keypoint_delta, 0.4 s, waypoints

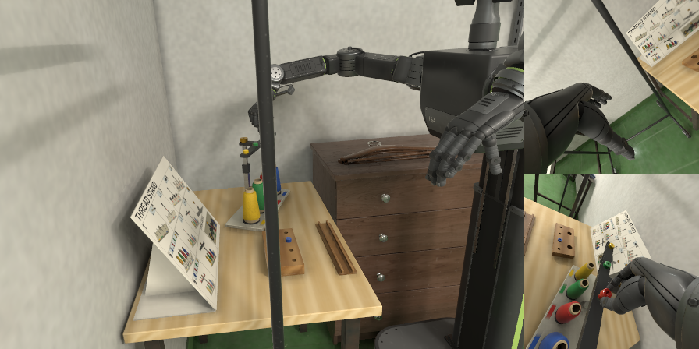R -16 321 1284, -1 100 -1, -57 -2 -82, 6, tips 13 26 104, 13 51 106, 6 37 56, -8 35 49, -18 34 45. L 285 208 518, 0 100 0, 99 0 14, 81, tips 13 10 103, 18 -89 104, 3 -89 105, -11 -90 102, -24 -88 86. Base. Camera 605, -2 35 94, 100 6 0

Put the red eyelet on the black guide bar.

R500514501497500493504500502t501508498i501492498m500500501r500500500l500499501 L500500500500500500500500500 B500500500
